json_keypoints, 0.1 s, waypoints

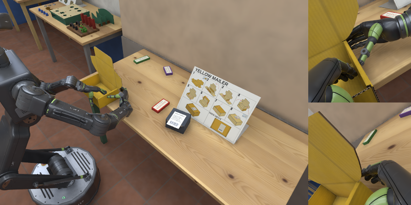R 516 -106 871, -22 96 -18, 98 22 0, 96, tips 13 -15 122, 21 102 125, 4 102 125, -12 103 121, -28 102 104. L 403 -88 841, 7 -34 -94, -99 8 -10, 93, tips 15 8 124, 14 -100 125, 2 -100 125, -12 -102 122, -28 -100 104. Base. Camera -9 -1101 1808, 48 54 -69, 75 -66 0
{"right": {"points": [542.0, -220.8, 892.3, 459.2, -118.5, 871.1, 572.3, -92.8, 870.7], "thumb": [13.2, -14.8, 121.9], "index": [21.2, 101.9, 125.4], "middle": [4.5, 102.2, 125.0], "ring": [-12.1, 103.1, 121.3], "little": [-27.7, 101.8, 103.5]}, "left": {"points": [394.7, -47.6, 954.0, 346.9, -83.5, 835.6, 459.1, -92.7, 847.2], "thumb": [15.2, 7.8, 124.1], "index": [13.8, -100.3, 124.9], "middle": [2.5, -100.4, 125.2], "ring": [-12.2, -102.0, 121.5], "little": [-28.0, -100.1, 104.4]}, "base": [0.0, 0.0, 0.000]}

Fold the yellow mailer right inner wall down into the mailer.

{"right": {"points": [535.2, -208.6, 888.8, 460.1, -102.7, 868.7, 565.1, -82.2, 868.9], "thumb": [15.7, 5.0, 127.0], "index": [21.2, 102.3, 124.8], "middle": [4.4, 102.3, 125.5], "ring": [-12.1, 103.1, 121.2], "little": [-28.4, 102.6, 103.3]}, "left": {"points": [395.4, -57.1, 945.1, 344.3, -91.5, 827.4, 456.9, -106.3, 838.0], "thumb": [15.2, 7.7, 124.1], "index": [29.1, -100.6, 125.9], "middle": [3.8, -101.7, 125.6], "ring": [-12.2, -101.6, 121.5], "little": [-28.1, -100.7, 104.3]}, "base": [-0.2, 0.1, 0.000]}
